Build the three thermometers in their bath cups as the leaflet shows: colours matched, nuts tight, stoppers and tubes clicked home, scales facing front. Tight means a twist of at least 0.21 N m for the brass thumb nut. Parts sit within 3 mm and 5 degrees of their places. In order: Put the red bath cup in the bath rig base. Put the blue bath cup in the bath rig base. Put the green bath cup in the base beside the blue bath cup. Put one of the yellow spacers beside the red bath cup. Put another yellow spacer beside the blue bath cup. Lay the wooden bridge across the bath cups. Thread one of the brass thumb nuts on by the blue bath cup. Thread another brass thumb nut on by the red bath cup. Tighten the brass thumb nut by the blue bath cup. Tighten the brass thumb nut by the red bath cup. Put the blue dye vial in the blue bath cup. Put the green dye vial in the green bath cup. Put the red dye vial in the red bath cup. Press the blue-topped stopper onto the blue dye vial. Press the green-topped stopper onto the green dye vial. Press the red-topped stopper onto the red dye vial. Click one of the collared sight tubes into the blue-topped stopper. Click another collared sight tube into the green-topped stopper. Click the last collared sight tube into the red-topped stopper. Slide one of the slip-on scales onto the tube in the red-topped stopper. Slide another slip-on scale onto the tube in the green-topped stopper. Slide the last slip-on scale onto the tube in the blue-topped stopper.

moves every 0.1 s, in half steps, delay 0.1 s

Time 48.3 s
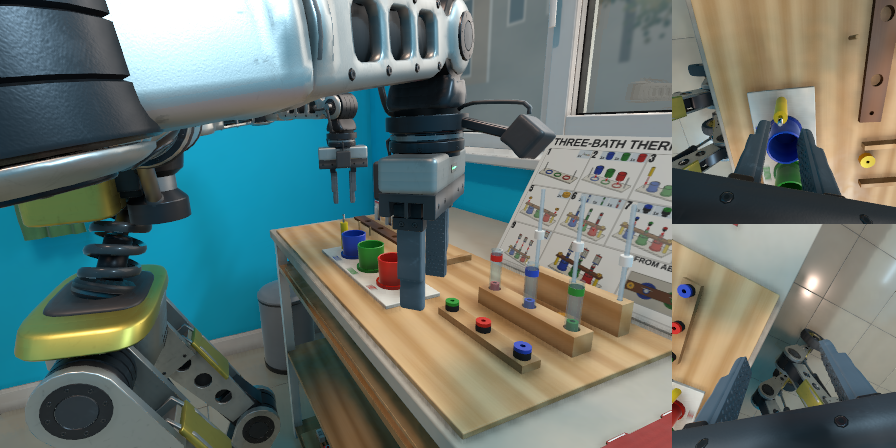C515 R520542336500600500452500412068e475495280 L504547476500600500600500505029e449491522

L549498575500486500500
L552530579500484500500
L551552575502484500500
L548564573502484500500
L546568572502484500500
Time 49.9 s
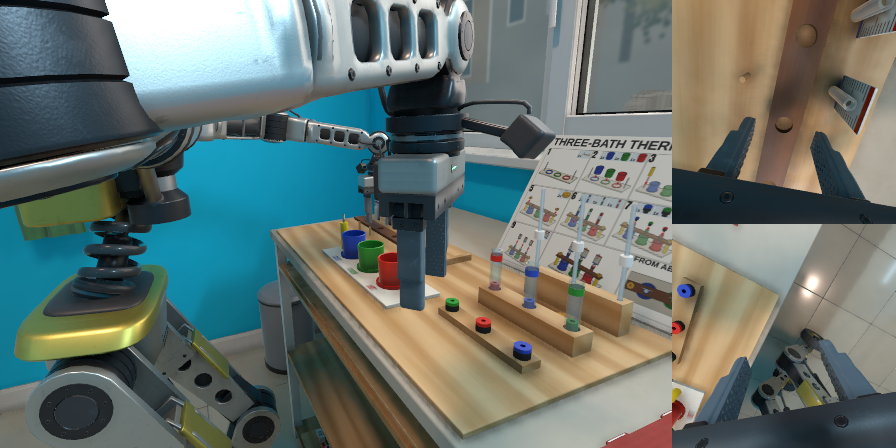C515 R520542336500600500452500412068e475495280 L528573514500600500595500532056e458503517

hold
L500510498
L500520498
L500528500
L500530500
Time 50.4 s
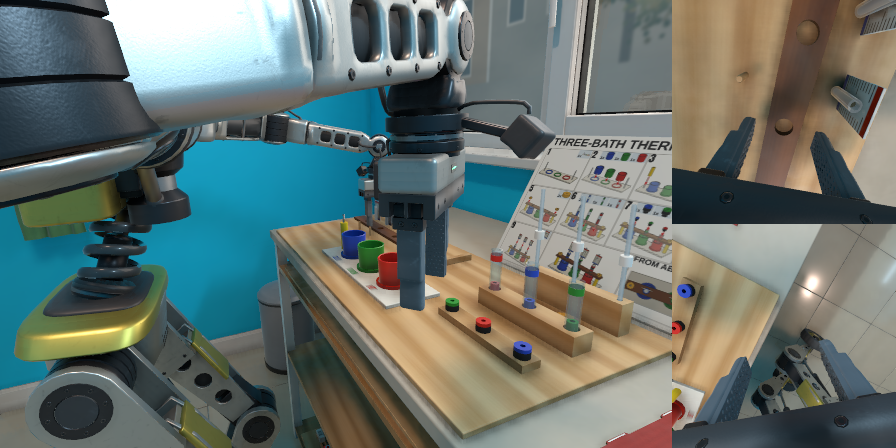C515 R520542336500600500452500412068e475495280 L529575514500600500595500532056e458504517

L500522500
L500512500
Le502494500
hold
hold
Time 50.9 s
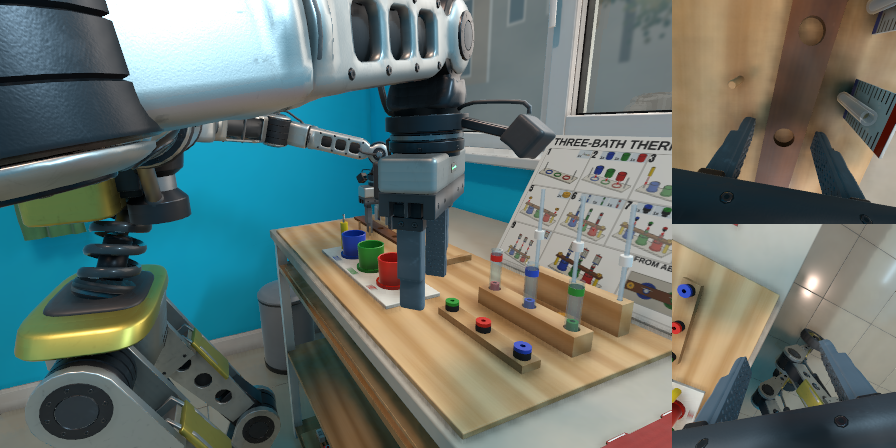C515 R520542336500600500452500412068e475495280 L528580514500600500595500532056e459506516

L502500498500500500470
hold
hold
hold
hold
hold
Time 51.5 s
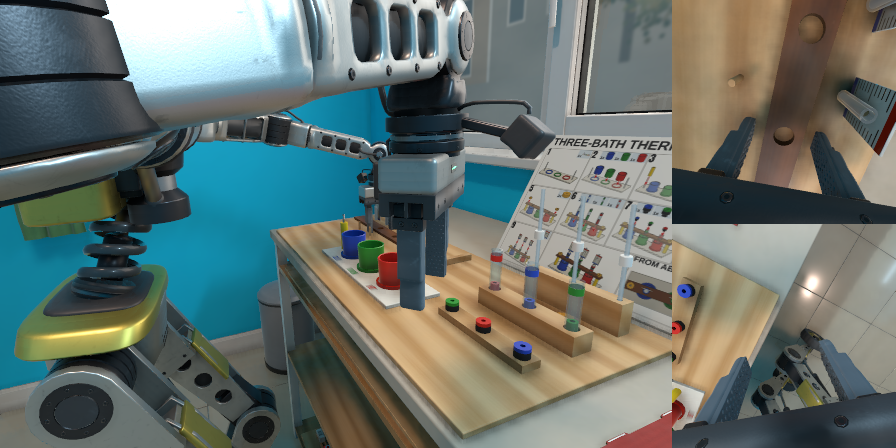C515 R520542336500600500452500412068e475495280 L529580514500600500595500532056e459505516

hold
hold
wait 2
L500488500
L500474500
L498454492
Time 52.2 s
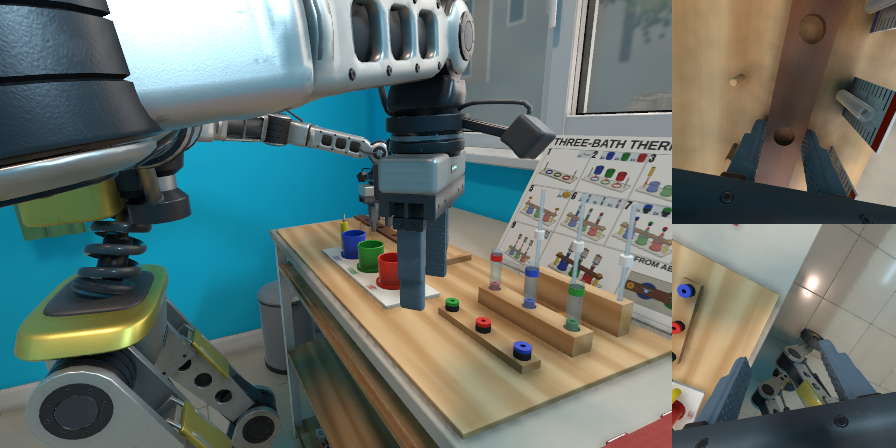C515 R520542336500600500452500412068e475495280 L529578514500600500595500532035e459505516

L495440478500498500500
L491432451
L485434421500498500500
L481444400
L479456392498498500500
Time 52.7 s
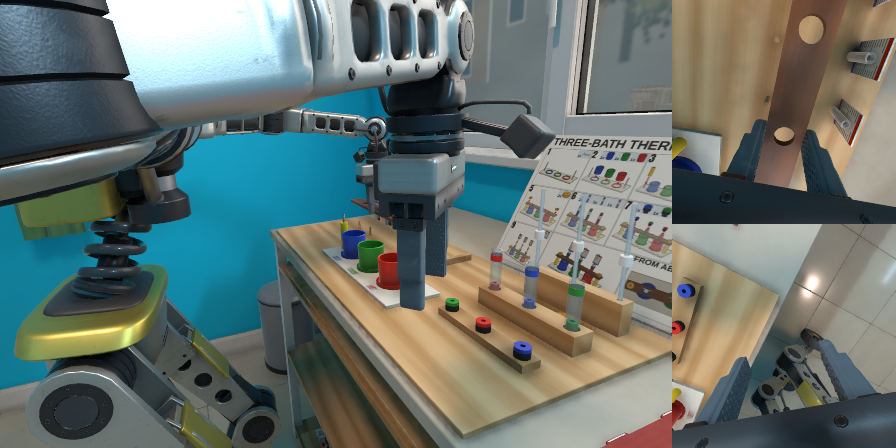C515 R520542336500600500452500412068e475495280 L526562501500600501594499533035e457498518

L480466386498498502500
L481472383500498502500
L479476384500498500500e535480472
L479474384
L479476382498498500500
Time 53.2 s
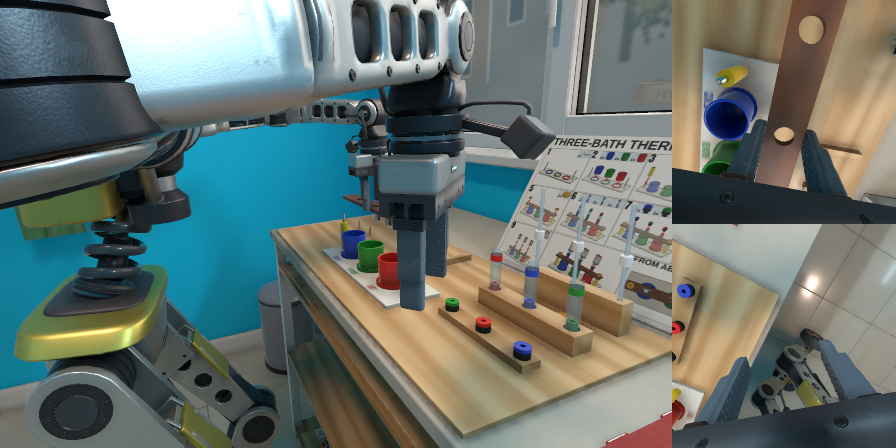C515 R520542336500600500452500412068e475495280 L521553469500600501594499535035e462493514

L480482386
L481490400
L485496419500498500500
L491506447
L496514470
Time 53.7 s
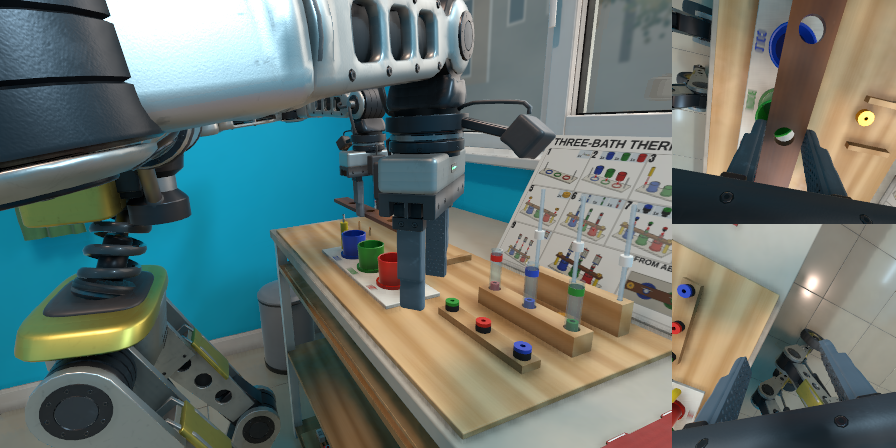C515 R520542336500600500452500412068e475495280 L516550443500600501593500537035e474490502

L497512488
hold
hold
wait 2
L500504500498502500500
L500510500
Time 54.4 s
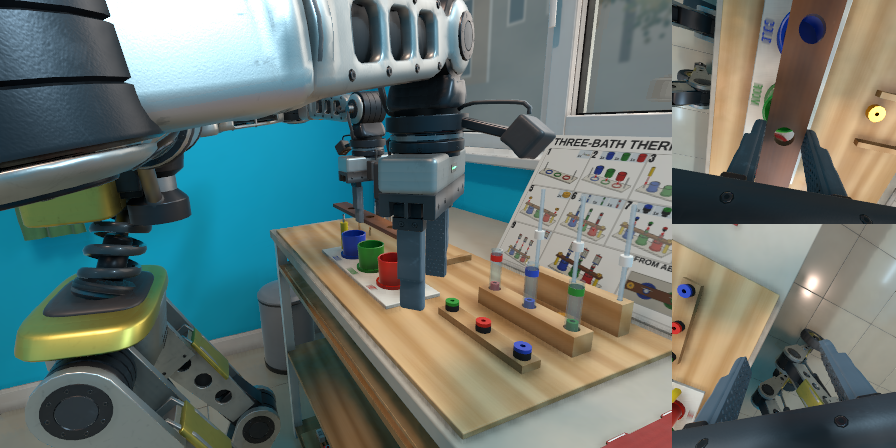C515 R520542336500600500452500412068e475495280 L515552440500600500593500537035e475491500

L500520502
L500528500
L500524500
L500514500
L500506500
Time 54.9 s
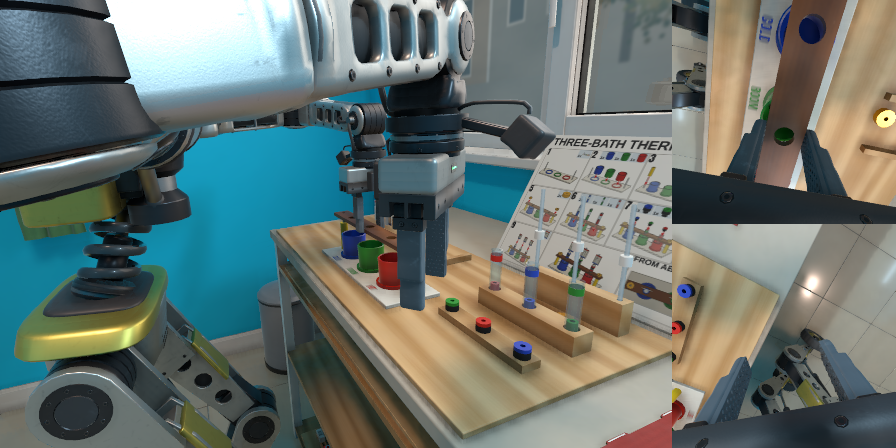C515 R520542336500600500452500412068e475495280 L515557440500600500593500536035e476494500

hold
hold
hold
L500502500502500500500
L500504500
L500510500
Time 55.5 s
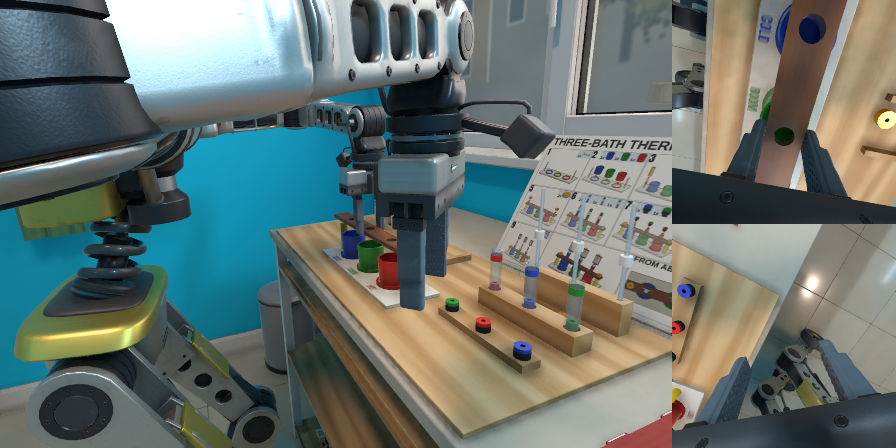C515 R520542336500600500452500412068e475495280 L515558440500600500593500536035e476495500

L500518500
L500516500
L500510500
hold
hold
hold
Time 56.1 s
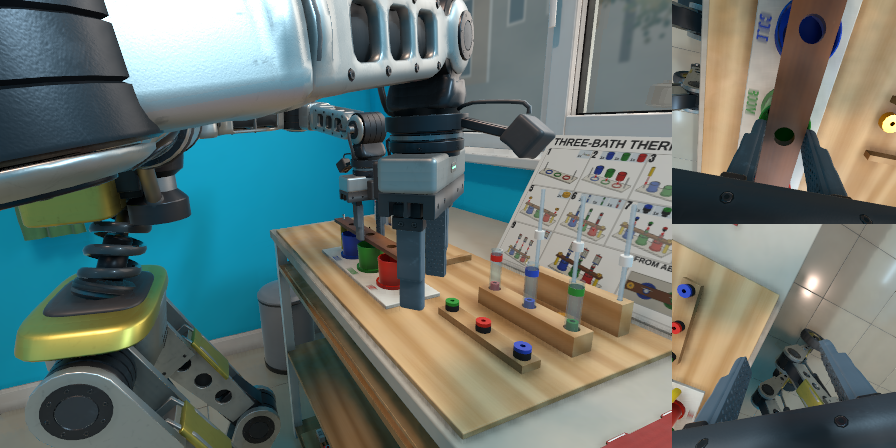C515 R520542336500600500452500412068e475495280 L515561440500600500593500536035e476496500

L500500500
hold
hold
hold
L500500500500500500515
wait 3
L500496500
L500486500
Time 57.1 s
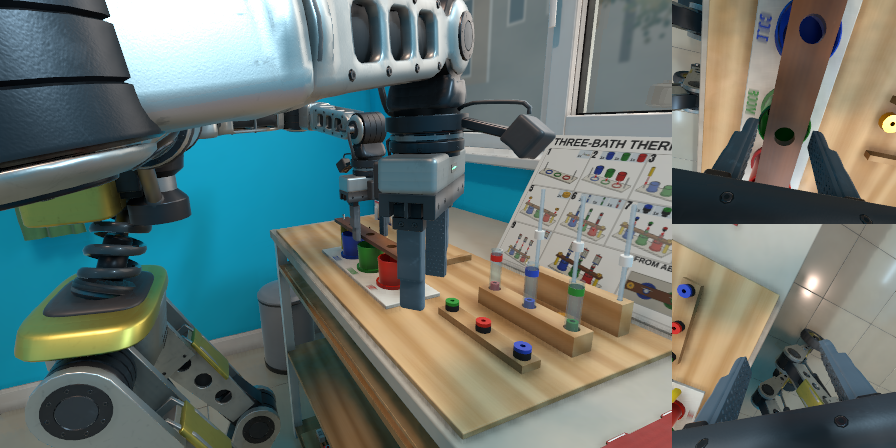C515 R520542336500600500452500412068e475495280 L515561440500600500593500536050e476496500

L502476500500492500500
L502470502500470500500
L509466504500446500494
L522466509500422500500
L536474515500406500500
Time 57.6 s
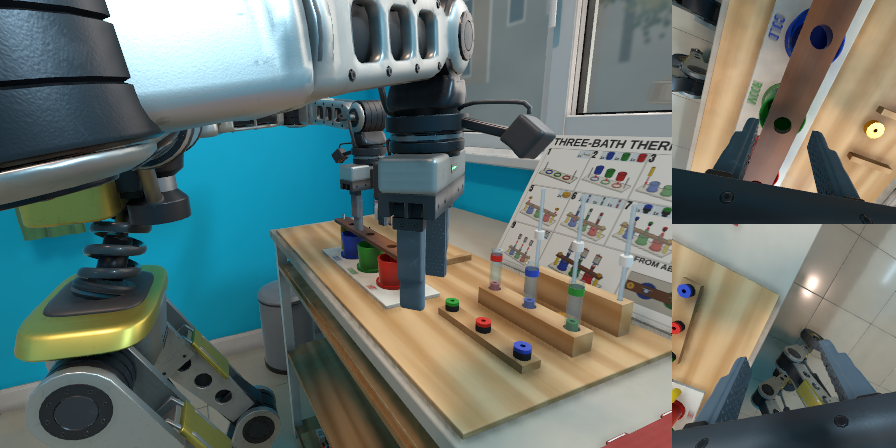C515 R520542336500600500452500412068e475495280 L516555441500600500583500555044e476493500

L547494519500398500500
L550510522500394500500
L550522524500392500500
L548528522500392500500
L547532519502392500500e514510479
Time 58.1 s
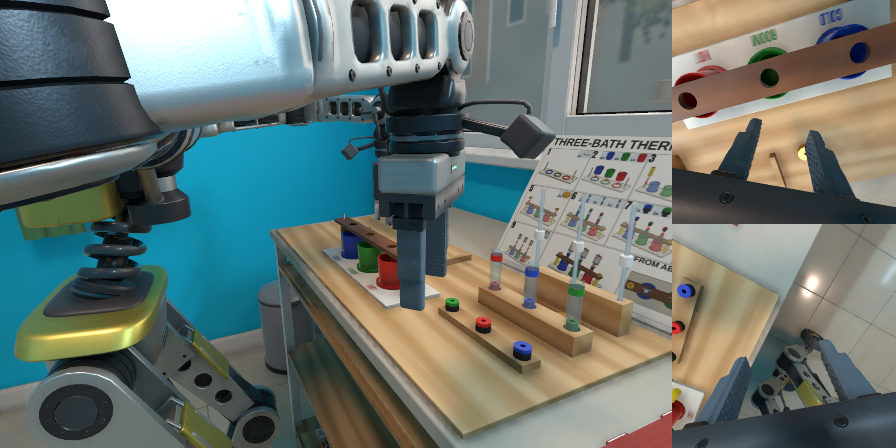C515 R520542336500600500452500412068e475495280 L528554446500600500502500600044e478493497

L545534519502392498500e514508479
L545534519500392498500
L543536519500394500500
L543538519500398500500
L538538516502408498500
